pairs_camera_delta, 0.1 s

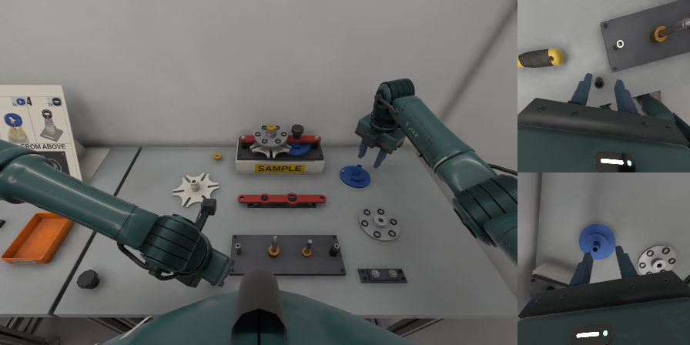R 324 -41 687, 9 65 76, 58 58 -57, 42. L -93 198 496, 12 49 86, 89 34 -32, 42. Base. Head 0 46. Camera 561, 0 -70 -72

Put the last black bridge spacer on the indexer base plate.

R: position x=-8 y=-2 z=+21 rotation rx=-1.0 ry=+2.3 rz=+3.2 grip=+1 | L: position x=-4 y=+5 z=+4 rotation rx=+0.1 ry=-0.5 rz=-0.1 | base forward=+0 left=+0 turn_left=+0.0 | head pan=+0.1 tilt=-0.1
